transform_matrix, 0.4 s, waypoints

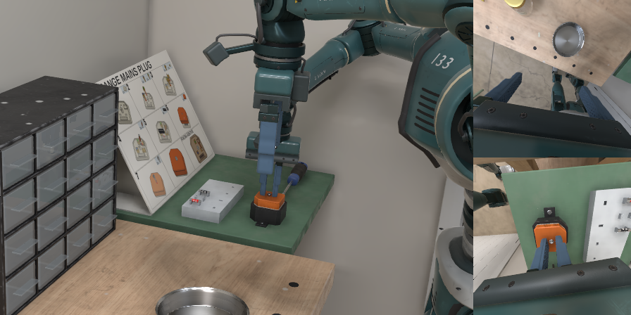R 388 -285 65, 1 -1 -100, 100 -2 1, 15. L 364 262 341, 0 0 -100, 0 -100 0, 110. Base. Camera 304 1292 694, 10 -94 -34, -99 -13 7
right matrix: 0.025 1.000 0.007 0.388 1.000 -0.025 -0.007 -0.285 -0.007 0.007 -1.000 0.065; gripper: 0.015
left matrix: 1.000 0.001 0.000 0.364 0.001 -1.000 0.000 0.262 0.000 0.000 -1.000 0.341; gripper: 0.110
base: 0.000 0.000 0.000

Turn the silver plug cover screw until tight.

right matrix: -0.744 0.668 0.008 0.388 0.668 0.744 0.000 -0.284 -0.006 0.006 -1.000 0.065
left matrix: 1.000 0.001 0.001 0.364 0.001 -1.000 0.000 0.262 0.001 0.000 -1.000 0.341
